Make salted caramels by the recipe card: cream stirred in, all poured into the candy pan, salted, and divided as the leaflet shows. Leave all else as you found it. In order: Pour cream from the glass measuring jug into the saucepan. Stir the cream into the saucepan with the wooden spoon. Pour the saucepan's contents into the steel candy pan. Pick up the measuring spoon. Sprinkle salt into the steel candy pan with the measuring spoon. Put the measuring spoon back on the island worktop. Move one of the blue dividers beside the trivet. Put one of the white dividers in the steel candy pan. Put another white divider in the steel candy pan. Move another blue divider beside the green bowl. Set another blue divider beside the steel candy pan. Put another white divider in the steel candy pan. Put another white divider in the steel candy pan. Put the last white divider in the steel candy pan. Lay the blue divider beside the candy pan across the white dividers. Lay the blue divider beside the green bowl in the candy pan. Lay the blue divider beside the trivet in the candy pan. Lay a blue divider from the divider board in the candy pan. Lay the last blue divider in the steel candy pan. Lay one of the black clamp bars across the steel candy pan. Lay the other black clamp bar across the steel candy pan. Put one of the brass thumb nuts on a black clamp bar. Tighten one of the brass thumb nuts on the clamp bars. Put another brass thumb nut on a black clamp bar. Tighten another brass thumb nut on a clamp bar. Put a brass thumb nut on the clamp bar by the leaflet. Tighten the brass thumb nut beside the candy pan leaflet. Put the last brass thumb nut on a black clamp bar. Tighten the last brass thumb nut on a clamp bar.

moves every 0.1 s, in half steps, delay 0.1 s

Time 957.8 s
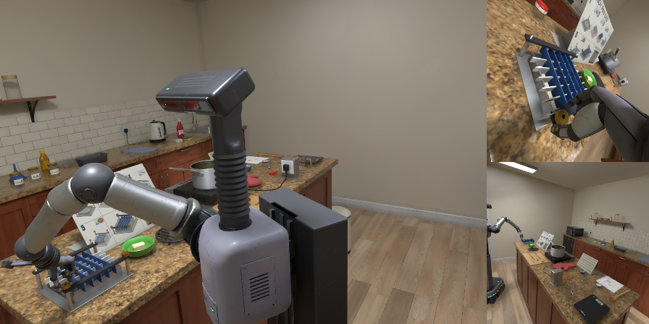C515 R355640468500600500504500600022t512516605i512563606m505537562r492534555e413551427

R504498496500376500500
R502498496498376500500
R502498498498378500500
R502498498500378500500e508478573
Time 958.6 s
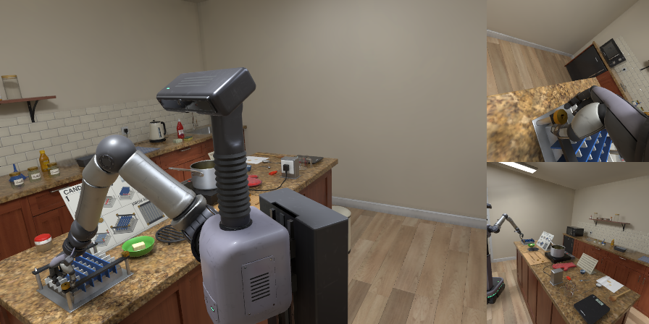C515 R355640468500600501400500508022t512516605i512563606m505537562r492534555e421539446

R502500498500378498500
R504500498500378498500
R504500498500378498500e462556538
R504498500500378500500
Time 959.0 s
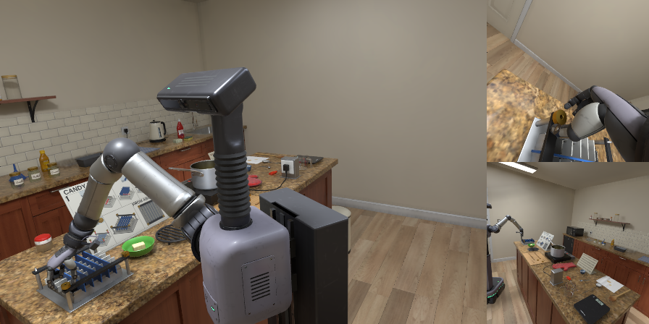C515 R355640468500600501423500437022t512516605i512563606m505537562r492534555e417545458

R504498500500378500500
R504498500500378500500
R502498498500378498500
R502498498500386498500
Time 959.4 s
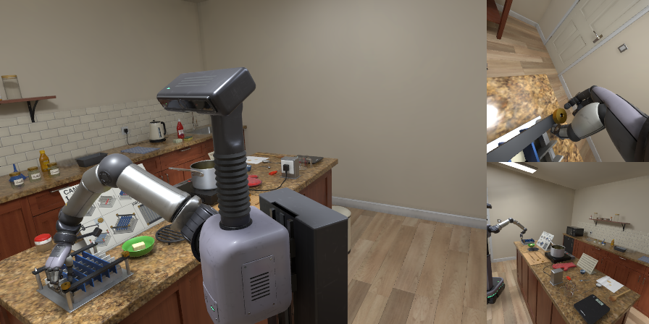C515 R355640468499600501489501401022t512516605i512563606m505537562r492534555e410556462

R504498498500422498500
hold
R504498496498490500500
hold
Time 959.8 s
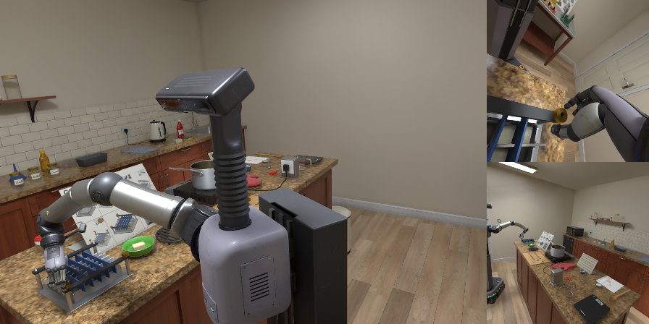C515 R355640468500600501541500409022t512516605i512563606m505537562r492534555e405567461

hold
Rt500506500i500495500
Ri500494500
Rt500506500i500494500
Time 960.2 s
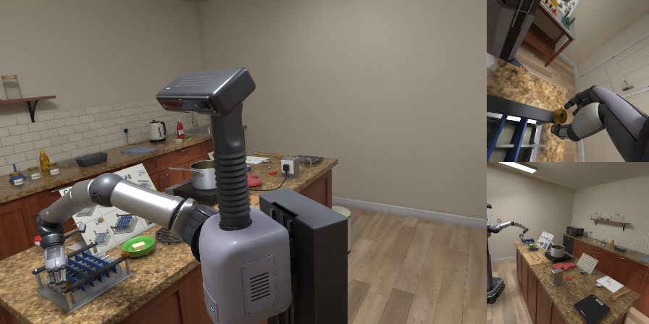C515 R355640468500600500542500409020t512517605i512562606m505537562r492534555e404567461

Rt500506500i500494500
Rt500505500i500494500
Rt500500499i500494500
R502498498t501505499i501495499
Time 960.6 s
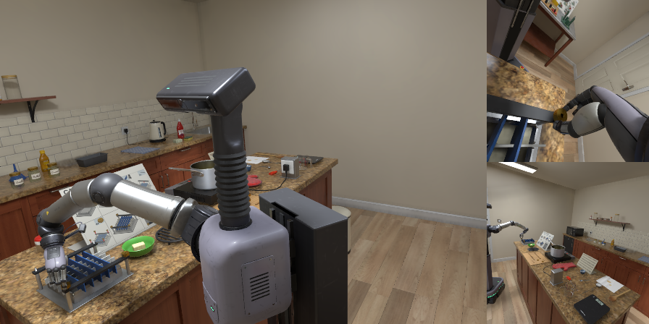C515 R355640468500600500541500409011t512523605i512555606m505537562r492534555e404567461

Rt501513496i502489496m500500498r500500499
Rt502520494i503484494m500500497r500500497
Rt502521493i503482493
Rm500500497
Rr500500498
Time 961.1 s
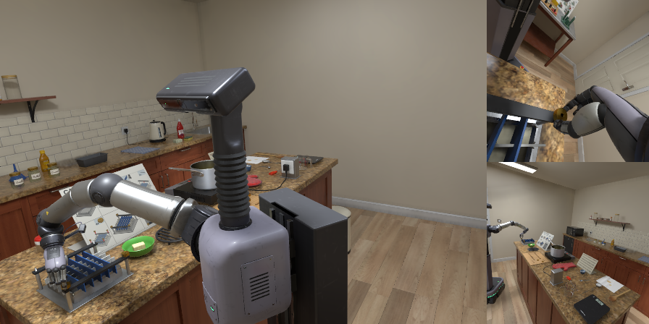C515 R355640468500600500541500409009t513524604i513554605m505537559r492534553e404567461

R502496498502504500500m500500497r500500498
R502496498502532500500
R502498498500564500500m500500497r500500498
R502496498500586502500
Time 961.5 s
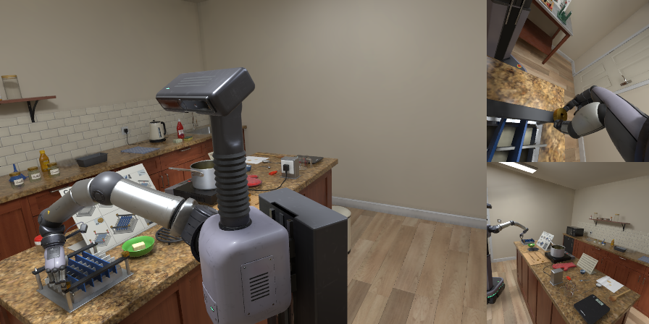C515 R355640468501600501531500405009t512524604i513554605m506537556r492534551e405566461

R502496498500592502500
R502496498500594500500m500501498r500501498
R500496498500594500500
R500498498500594500500
